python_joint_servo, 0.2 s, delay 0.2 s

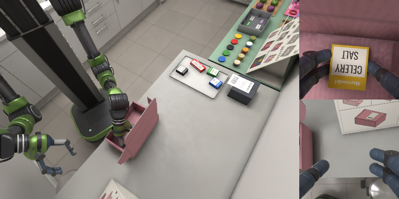R joints -1 36 105 56 -113 92, 664 -102 214, 49 22 -84, 38 -92 -2, 56, tips 0 -37 145, 12 36 146, -12 36 146. L joints -5 20 97 25 -79 114, 676 153 25, 36 16 -92, 41 -91 0, 45, tips 0 31 145, 12 -31 146, -12 -31 147. Torso joints 556. Base. Camera 961 151 844, -46 21 -87, 55 83 -9
right.servo_j([-0.010, 0.620, 1.825, 0.974, -1.977, 1.612])
right.gripper.move(0.056)
right.move_thumb(0.000, -0.037, 0.145)
right.move_index(0.012, 0.036, 0.146)
right.move_middle(-0.012, 0.036, 0.146)
left.servo_j([-0.081, 0.349, 1.698, 0.438, -1.383, 1.988])
left.gripper.move(0.045)
left.move_thumb(0.000, 0.031, 0.145)
left.move_index(0.012, -0.031, 0.146)
left.move_middle(-0.012, -0.031, 0.147)
torso.move(0.556)
base.move(0.000, 0.000, 0.000)

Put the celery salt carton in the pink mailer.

right.gripper.move(0.055)
right.move_index(0.012, 0.037, 0.146)
right.move_middle(-0.012, 0.036, 0.147)
left.servo_j([-0.080, 0.348, 1.698, 0.439, -1.381, 1.987])
left.gripper.move(0.057)
left.move_thumb(0.000, 0.038, 0.145)
left.move_index(0.012, -0.038, 0.147)
left.move_middle(-0.012, -0.038, 0.147)
